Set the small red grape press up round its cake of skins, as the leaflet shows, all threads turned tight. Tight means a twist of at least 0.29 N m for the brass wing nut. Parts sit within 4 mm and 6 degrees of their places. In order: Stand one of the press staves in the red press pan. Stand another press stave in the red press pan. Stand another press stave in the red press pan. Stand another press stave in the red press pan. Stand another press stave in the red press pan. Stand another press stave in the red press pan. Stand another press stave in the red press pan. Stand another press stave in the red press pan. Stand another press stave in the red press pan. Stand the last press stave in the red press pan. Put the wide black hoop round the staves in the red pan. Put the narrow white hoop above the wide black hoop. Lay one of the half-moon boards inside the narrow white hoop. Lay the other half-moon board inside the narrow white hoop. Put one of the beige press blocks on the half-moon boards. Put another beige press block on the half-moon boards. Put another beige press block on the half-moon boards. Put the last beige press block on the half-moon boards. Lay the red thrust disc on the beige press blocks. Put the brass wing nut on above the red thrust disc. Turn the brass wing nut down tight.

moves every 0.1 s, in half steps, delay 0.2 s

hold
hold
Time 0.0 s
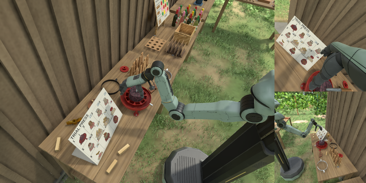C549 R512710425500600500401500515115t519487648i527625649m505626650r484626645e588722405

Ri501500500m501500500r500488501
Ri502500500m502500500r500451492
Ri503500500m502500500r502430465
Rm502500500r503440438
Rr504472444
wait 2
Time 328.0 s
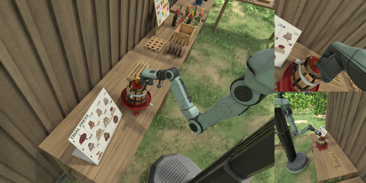C549 R531720461479597515421474555000t527553596i524552646m508552590r487549580e614715380

Ri500499500
R499502502
Ri500498499
hold
Ri499503501
Ri499506503
R498500499i499506503
R492500497500502500500i499504502
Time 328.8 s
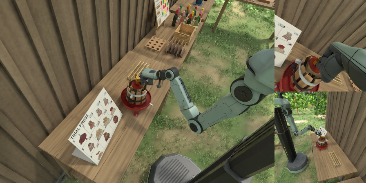C549 R531721461479597515421474555000t527553596i524552647m508552590r487549580e614715380

R489502496
R489502494500502500500i500502501
R489502494
R489500496
R489500496
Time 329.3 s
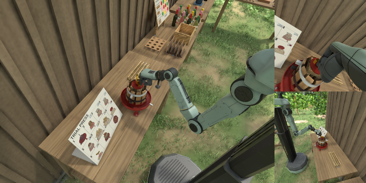C549 R529721460479597515422474557000t527553596i523558649m508552590r487549580e613715380

R489500496i499501500
R489500496
R488500498
R487500500i499502501
R487500500i499503501
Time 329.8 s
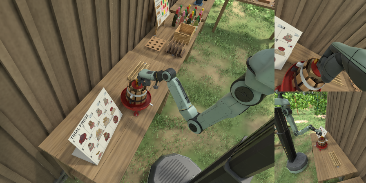C549 R526721460479597515422474557000t527553596i523557649m508552590r487549580e612715380

R487500500
R487500500
R485500499i499504501
R485502501i499505502
R485500501
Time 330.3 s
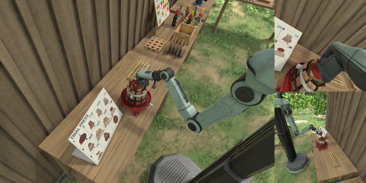C549 R524721460479597515422474557000t527553596i523555648m508552590r487549580e611715381

R482500502i499507502
R482502504i499507502
R482502504
R482502504i498511504
R480502504i497513505
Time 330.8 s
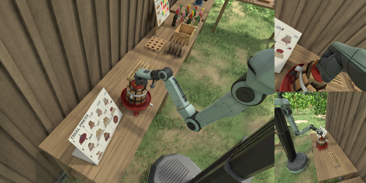C549 R521721461479597515422474557000t527553596i525549645m508552590r487549580e609714382

R479502506i497515506
R496502499i497517506
R501502498i496519507
Ri497517506
Ri497517506
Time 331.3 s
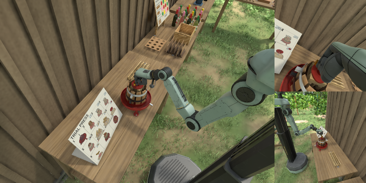C549 R521721461479597515422474556000t527553596i524551646m508552590r487549580e609714383

Ri497516505
hold
R492496506
R494478504i497515505
R497454503
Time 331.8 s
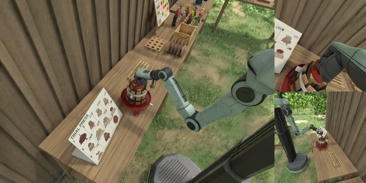C549 R521721461479597515422474556000t527553596i524552646m508552590r487549580e609714383

R499434502i497513504
R502426501
R504426499i501495499
R505430497i501493498
R503444499i501493498
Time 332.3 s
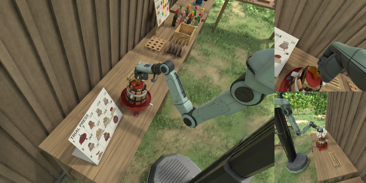C549 R521706461479597515422474556000t527553596i522565651m508552590r487549580e605712388

R500464500
R500482500i500498499
Ri500498500
Ri500500501
hold
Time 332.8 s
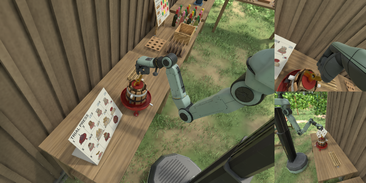C549 R522695461479597515422474557000t527553596i523557648m508552590r487549580e599709394

hold
hold
Rt500500504i499505502m500500501
Rt499497523i498522505m499502516r500499507
Rt496476546i498538505m498514539r499504533
Rt494449547i501557499m498549554r497538561
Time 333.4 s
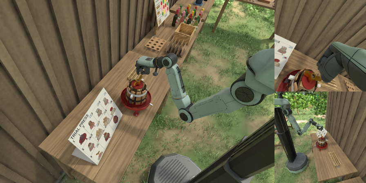C549 R522695461479597515422474557000t527553597i523559649m508552590r487549580e599709394

Rt494439527i504542497m498562541r496572555
Rt497459507i506529495m499552519r498570530
Rt498480498m500531503r501536506
Rt499492498m500515500r501515498
Rr500507498
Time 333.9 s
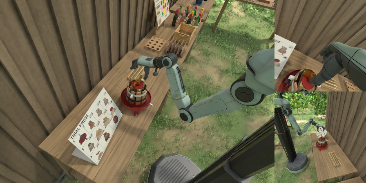C549 R522695461479597515422474557102t520495649i525620651m505611650r483610647e599709394

hold
Rr500503500
hold
hold
hold
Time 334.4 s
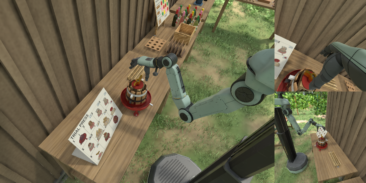C549 R522695461479597515422474557115t519487647i527624650m505626650r484626645e599709394

hold
hold
hold
hold
hold
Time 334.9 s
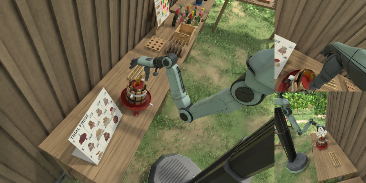C549 R522695461479597515422474557115t519487647i527624650m505626650r484627646e599709394

hold
hold
hold
hold
hold
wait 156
done
